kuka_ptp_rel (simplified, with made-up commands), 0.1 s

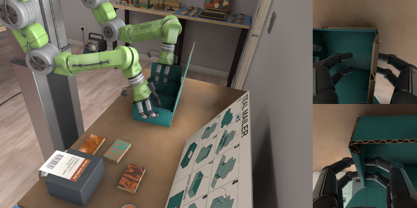R joints -13 -17 23 98 149 89 72, 502 -119 44, 49 3 -87, -8 100 -1, 4, tips 19 -15 132, 18 5 128, -18 5 127, -18 -15 134. L joints -7 -4 28 86 145 136 56, 467 83 72, 1 -26 -97, -8 96 -26, 50, tips 18 32 132, 18 -34 134, -18 -34 134, -18 32 133. Torso joints 825. Base. Camera 709 -793 593, -24 78 -58, 94 33 6

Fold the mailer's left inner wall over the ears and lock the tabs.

R: PTP_REL {A1 -0.05, A2 -0.08, A3 0.02, A4 0.08, A5 -0.04, A6 0.01, A7 0.04}
R: GRIP(0.0)
L: PTP_REL {A1 2.67, A2 -1.39, A3 2.95, A4 0.23, A5 -1.93, A6 4.69, A7 -5.00}
L: GRIP(49.6)
